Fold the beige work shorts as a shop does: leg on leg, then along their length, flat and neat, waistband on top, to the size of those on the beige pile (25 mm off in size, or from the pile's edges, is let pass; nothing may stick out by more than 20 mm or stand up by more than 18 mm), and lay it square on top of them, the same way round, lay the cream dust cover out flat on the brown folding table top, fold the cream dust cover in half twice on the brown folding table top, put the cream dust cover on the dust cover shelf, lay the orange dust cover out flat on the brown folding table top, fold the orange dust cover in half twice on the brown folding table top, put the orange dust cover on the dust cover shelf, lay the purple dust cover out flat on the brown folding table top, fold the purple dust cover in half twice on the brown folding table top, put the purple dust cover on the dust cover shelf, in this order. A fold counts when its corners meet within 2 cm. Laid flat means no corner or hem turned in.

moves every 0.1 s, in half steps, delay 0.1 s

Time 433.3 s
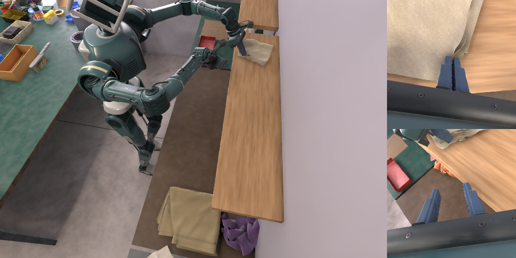C559 R540682455554565554570500429040e469644363 L571692482550584481457506410003e494661546

hold
L503496501498498501506
L504488502496496505500
L506476503492496507500
L509464504491494505500
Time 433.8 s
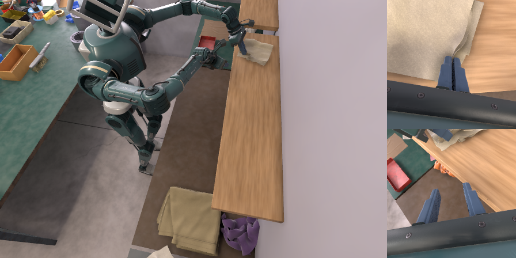C559 R540682455554565554570501429040e470644363 L572689483548585480459502409003e494660545

L511458507489492504500
L516460512488492507500
L520466514486490508500
L524468514486490508500
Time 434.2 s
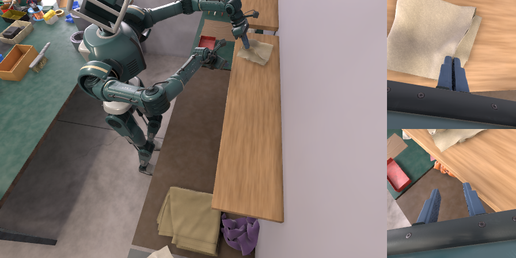C559 R540682455554565554570500429040e469644363 L575681485546585475466491407003e495657543

L527470514485492506500
L528472516487492505500
L525478515490492506500
L521480513491494505500
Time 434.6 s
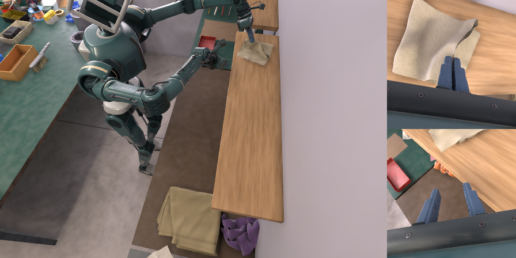C559 R540682455554565554570500429040e469644363 L581675489543585469472480406003e496655539

L516484512493496504500
L511490507497496502500
L507496505
hold
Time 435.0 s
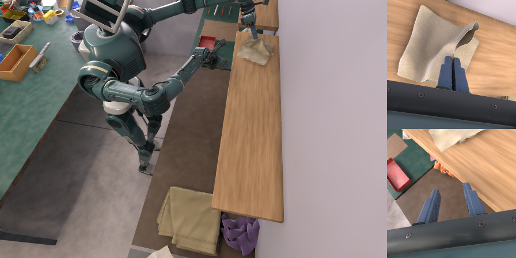C559 R540682455554565554570500429040e469644363 L584672490542585468475477406003e497653537

L500500500
hold
hold
L500500500498500501500
L501500497 B500501500
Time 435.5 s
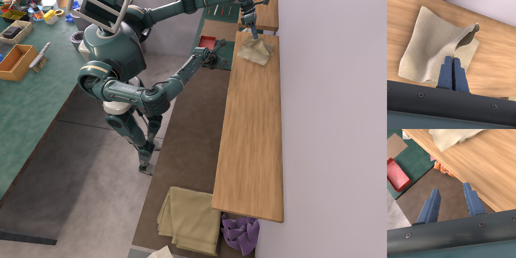C559 R540682455554565554570501429040e469644363 L584672490542585467475476406003e497653537

L499500494 B500503500
L497500490 B500505500
L497500488 B500507500
L498502485 B500508500
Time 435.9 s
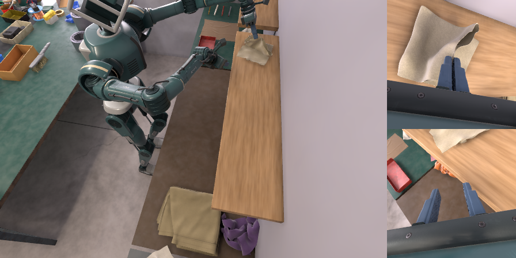C559 R541682457554565554570501429040e470644365 L584672490542585467475476406003e497653538

L496502481 B500509500
L494500478 B500511500
L495500475 B500513500
L497500474 B500514500
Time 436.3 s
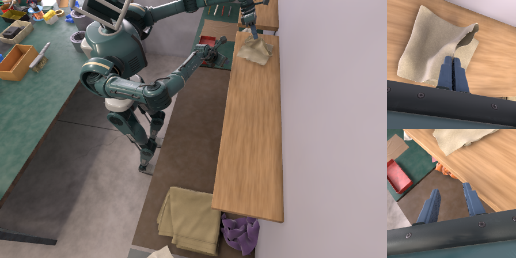C559 R541682462554565554570501429040e471644369 L584672490542585467475476406003e499653541

L495500471 B500515500
L494500469 B500515500
L494500469 B500515500
L494500469e502492487 B500516500
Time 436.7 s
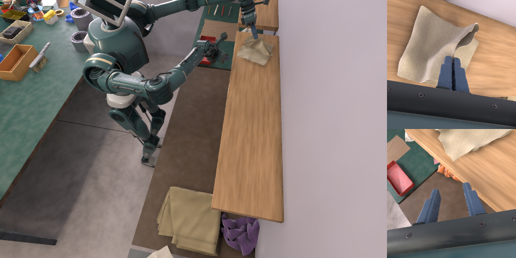C559 R543682469554565554570501429040e472644376 L584672490542585467475476406003e501653544

L494500469 B500516500
L495498471 B500516500
L494500469 B500516500
L494500469 B500515500
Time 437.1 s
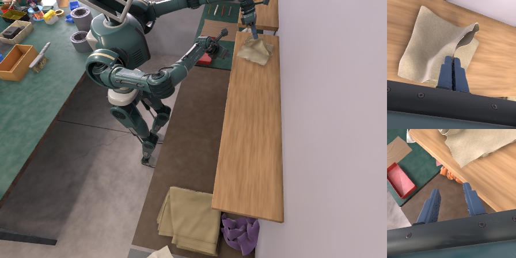C559 R544682475554565554570501429040e473644383 L584672490542585467475476406003e503652548

L494500473 B500514500
L495500475 B500513500
L496500477 B500512500
L497500479 B500510500
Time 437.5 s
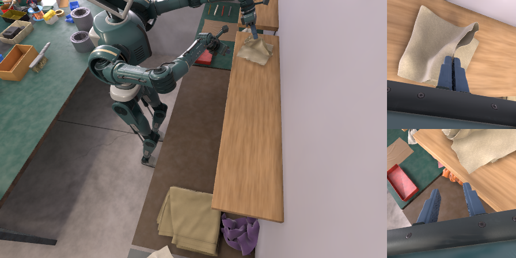C559 R545682481554565554570500429040e474644388 L584672490542585467475476406003e504652551

L496500481 B500509500
L496498486 B500508500
L498498489 B500506500
L499500494 B500504500
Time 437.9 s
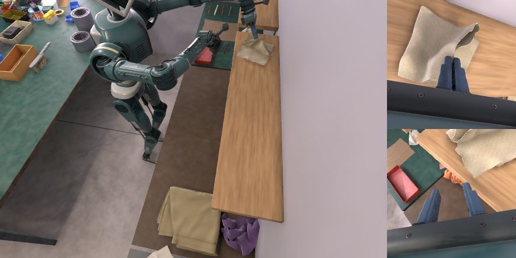C559 R546682485554565554570500429040e475644392 L584672491542585467475476406003e505652552

hold
hold
L499500498
hold
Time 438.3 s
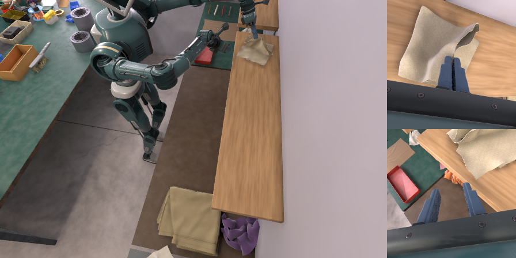C559 R546682485554565554570501429040e475644392 L584672490542585467475476406003e505652552

hold
hold
R510500497498504501500 L500496504
R521500492498510501500 L502492508502498499500
R534500487496518500500 L503488512501496497500
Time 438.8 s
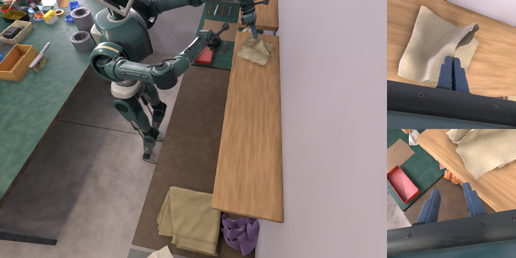C559 R547682484555565552568500427040e475644393 L584672491542585467475476406003e505651552

R542500480494522501500 L505486516501494497500
R544500479494526501500 L507482519501494497500
R544502479494526501500 L505484520501494497500
R540502481493526500500 L504484519502494496500
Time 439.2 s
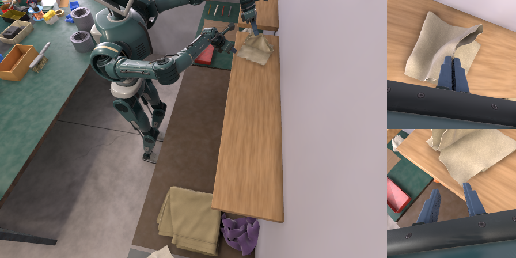C559 R556682481562568539555498417040e477641399 L585668494545584470478477405003e505650554

R537502483493528500500e509484536 L504486519502494496500
R533502485494528501500e509484539 L507488519502492496500
R532502488495526503500e511490542 L507490524502490496500
R532508491495526503500 L509488527502490496500
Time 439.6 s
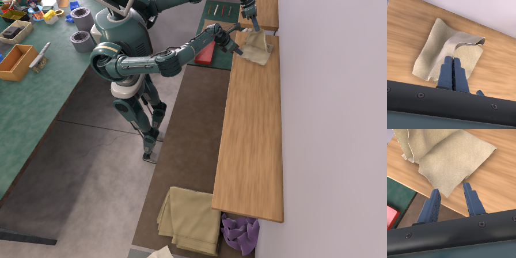C559 R564683477568570523537494407040e480639408 L586665499549583474483480404003e504649556

R528514493495526503500 L510488529502490496500
R522518494495524503500 L510490529502490496500
R518516494495520503500 L508494526502490496500
R511514496497516502500 L506498518502492496500
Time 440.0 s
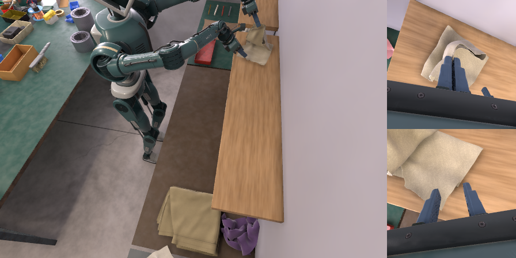C559 R570686476569572507520491402040e482640417 L587663505553582479490482402003e503648558

R505510497499512503500 L504498511
R501504497498506501500 L503500505500498500500
L501500502
hold
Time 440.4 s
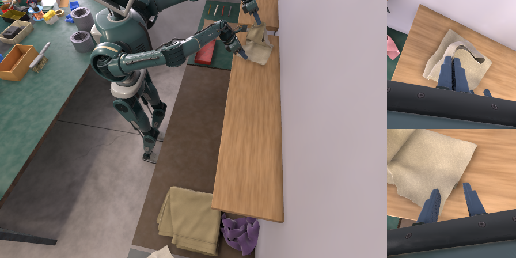C559 R571688475568573501513490401040e482640419 L588663507555582482493483402003e503648559

hold
L500500500
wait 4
R500504500
R500506500
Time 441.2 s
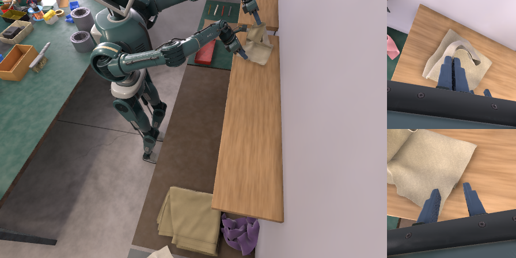C559 R571687475568573501513489401040e482641419 L588663507555582482493483402003e503648559

R500510500
R500512500501500502500
R500512500
hold
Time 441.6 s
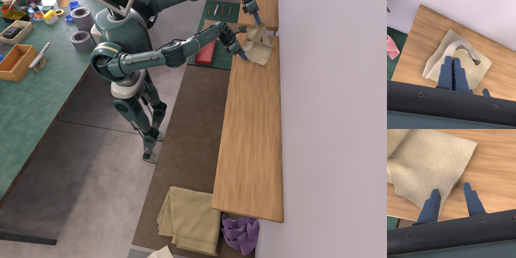C559 R571690475568573501513490401040e483642419 L588663507555582482493483402003e503648559

hold
R500502500
hold
hold
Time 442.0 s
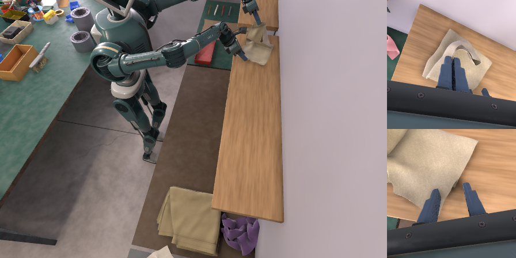C559 R571690475568573501513490401040e483642419 L588663507555582482493483402003e503648559

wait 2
R500502500
R500504500
R500504500
hold
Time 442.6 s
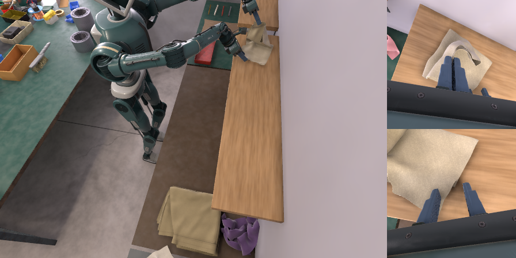C559 R571691475568573502513490401040e483642419 L588663507555582482493483402003e503648559

hold
R501502502
R501502506
R503504510
R504504511
R505504513
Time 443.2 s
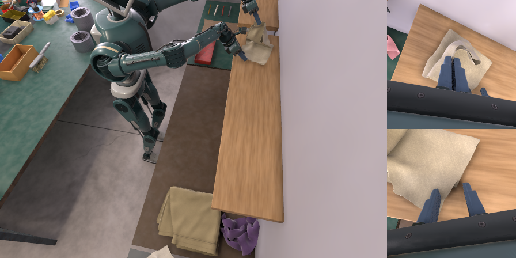C559 R571691476568573502513490401040e483643420 L588663507555582482493483402003e503648559

R504504514
R503502512
R504502511
R504504511
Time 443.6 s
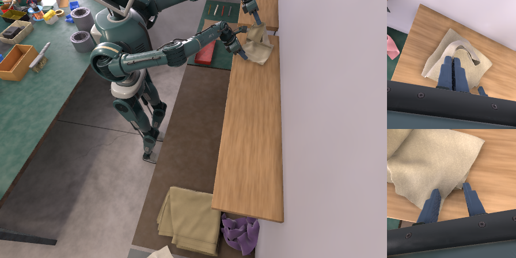C559 R572691479568573502513490401040e484643423 L588663507555582482493483402003e503648559

R504504511
R504502511
R504504511
R504504511
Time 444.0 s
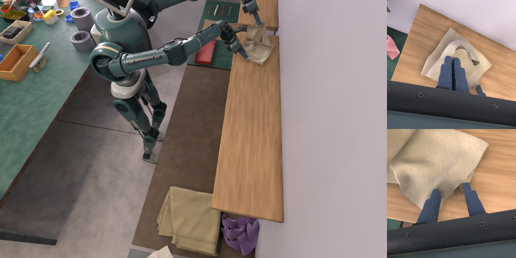C559 R573691481568573502513490401040e484644426 L588663507555582482493483402003e503648559

R503504512
R503504512
R504504511
R504502511
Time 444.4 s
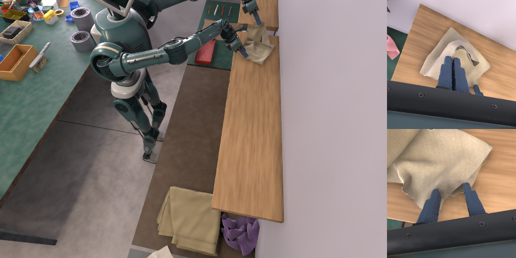C559 R573691484568573502513490401040e484645428 L588663507555582482493483402003e503648559

R504504511
R504504511
R504502511
R505502513
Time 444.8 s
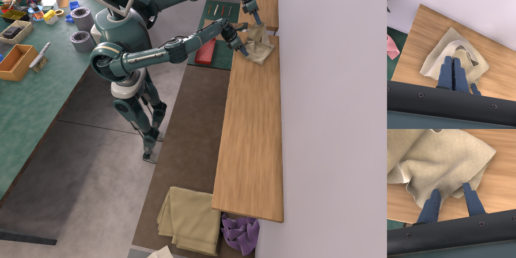C559 R574691486568573502513490401040e485646431 L588663507555582482493483402003e503648559

R504504511
R503504510
hold
hold
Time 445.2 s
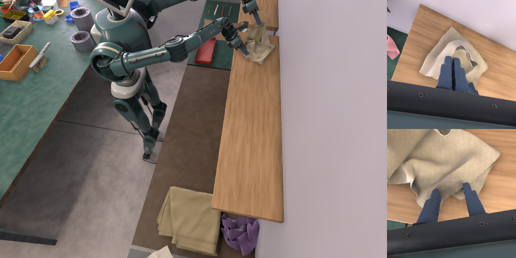C559 R575691488568573502513490401040e485647433 L588663507555582482493483402003e503648559

hold
hold
R499504503504500500500
R499504505509500499500
R499504505514500501500
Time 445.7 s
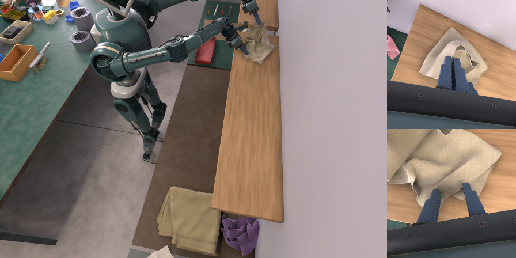C559 R574691489568573504513494401040e485647432 L588663507555582482493483402003e503648559

R499502505518500503500
R498500501518500503500
R498500501515500503500
R500500500512500500500
